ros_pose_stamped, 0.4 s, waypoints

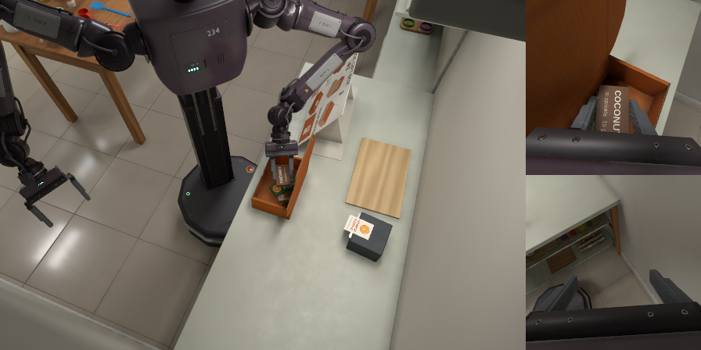R 300 -519 1065, 57 22 -79, 30 -95 -5, 110. L 376 142 909, 65 -24 -72, -35 -94 0, 48. Base. Camera 949 -187 1996, -47 21 -86, 42 91 -1
right_pose: {position: {x: 0.3004, y: -0.5189, z: 1.0651}, orientation: {x: -0.936, y: -0.138, z: -0.315, w: 0.073}}
right_gripper: {position: 0.1100}
left_pose: {position: {x: 0.3759, y: 0.1416, z: 0.9095}, orientation: {x: 0.913, y: -0.165, z: 0.367, w: 0.066}}
left_gripper: {position: 0.0483}
base: {forward: 0.0000, left: 0.0000, turn_left: 0.000}

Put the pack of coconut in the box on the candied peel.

right_pose: {position: {x: 0.3008, y: -0.5193, z: 1.0648}, orientation: {x: -0.936, y: -0.139, z: -0.315, w: 0.072}}
left_pose: {position: {x: 0.3764, y: 0.1437, z: 0.8936}, orientation: {x: 0.913, y: -0.165, z: 0.367, w: 0.066}}
left_gripper: {position: 0.0439}
base: {forward: -0.0001, left: 0.0000, turn_left: 0.000}
